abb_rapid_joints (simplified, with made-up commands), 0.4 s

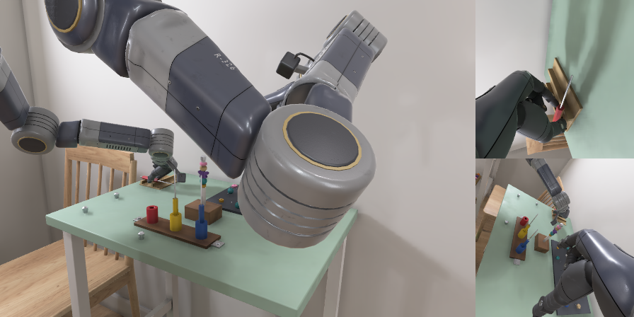R joints 93 62 -72 105 107 -90 -59, 359 -301 243, 6 16 -99, 34 92 17, 72, tips 15 -12 123, 15 106 124, 6 44 74, -10 40 67, -21 39 59. L joints 15 42 -71 59 -17 -79 37, 597 208 27, 0 71 -70, -100 0 0, 12, tips 15 -28 124, 15 -65 125, 6 -44 74, -10 -40 66, -21 -39 60. Torso joints 633. Base. Camera -215 -558 391, 84 47 -26, 49 -87 2
T_ROB_R: MoveAbsJ [93.3,61.7,-72.1,104.8,107.3,-90.3,-59.0], v10, fine, tool0;
T_ROB_R: g_MoveTo 71.9;
T_ROB_R: Set_thumb [15.1,-12.3,123.0];
T_ROB_R: Set_index [15.3,105.6,123.8];
T_ROB_R: Set_middle [6.0,43.7,74.3];
T_ROB_R: Set_ring [-10.0,40.0,66.5];
T_ROB_R: Set_little [-21.1,39.3,59.5];
T_ROB_L: MoveAbsJ [14.7,42.1,-70.7,59.1,-16.8,-79.0,36.9], v10, fine, tool0;
T_ROB_L: g_MoveTo 11.6;
T_ROB_L: Set_thumb [14.9,-27.9,124.1];
T_ROB_L: Set_index [15.2,-65.4,125.4];
T_ROB_L: Set_middle [6.3,-43.6,74.3];
T_ROB_L: Set_ring [-9.7,-40.0,66.1];
T_ROB_L: Set_little [-21.2,-39.0,59.7];
Set_torso [633.4];
Set_base [0.0,0.0,0.0];

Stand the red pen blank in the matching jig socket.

T_ROB_R: g_MoveTo 71.8;
T_ROB_R: Set_thumb [14.9,-12.0,123.1];
T_ROB_R: Set_index [15.4,105.7,124.1];
T_ROB_R: Set_middle [5.9,43.4,74.7];
T_ROB_R: Set_ring [-10.1,40.2,66.5];
T_ROB_R: Set_little [-21.4,39.0,60.1];
T_ROB_L: g_MoveTo 2.7;
T_ROB_L: Set_thumb [15.0,-34.1,124.1];
T_ROB_L: Set_index [15.8,-58.1,125.5];
T_ROB_L: Set_middle [6.2,-43.9,74.3];
T_ROB_L: Set_ring [-9.8,-40.2,66.6];
T_ROB_L: Set_little [-20.8,-39.1,59.3];
